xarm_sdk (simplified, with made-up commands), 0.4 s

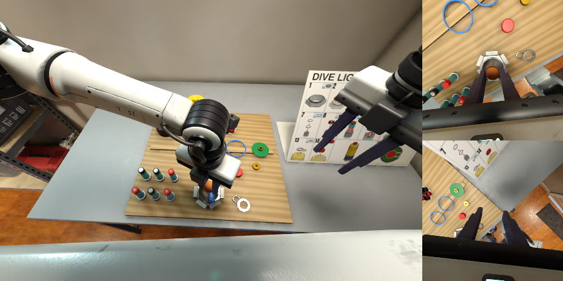R 301 -265 1026, 0 0 -100, -87 -50 0, 49. L 300 -1 880, 0 0 -100, -50 -87 0, 32. Base. Head -2 55. Camera 142 -3 1324, 57 -2 -82, -4 -100 0
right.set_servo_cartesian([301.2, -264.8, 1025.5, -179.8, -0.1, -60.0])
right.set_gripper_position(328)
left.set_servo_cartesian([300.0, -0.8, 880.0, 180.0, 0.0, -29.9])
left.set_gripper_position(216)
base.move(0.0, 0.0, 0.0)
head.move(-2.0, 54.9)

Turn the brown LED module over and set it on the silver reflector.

right.set_servo_cartesian([301.1, -264.7, 1025.5, -179.8, -0.1, -60.0])
left.set_servo_cartesian([299.1, -0.8, 868.7, 180.0, 0.0, -29.8])
left.set_gripper_position(146)
head.move(-1.9, 54.9)
